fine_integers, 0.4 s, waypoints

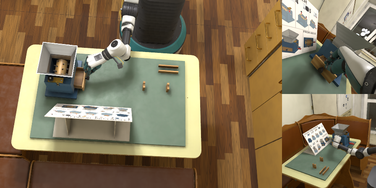R 739 -416 120, 27 -37 -89, 35 -82 45, 0, tips 15 39 125, 24 51 126, 6 52 126, -10 40 66, -21 39 60. Base. Camera 1472 -229 1817, -35 6 -94, -4 100 8
73870,-41590,11957,26279,5772,2684,0,1533,3940,12460,2386,5051,12581,604,5169,12580,-982,4011,6568,-2097,3922,5957,0,0,0

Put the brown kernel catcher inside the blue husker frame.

74638,-39501,10601,24129,8294,685,0,1800,6619,11229,1997,3786,11971,511,3815,11800,-982,4011,6268,-2049,3922,5698,-1,3,0
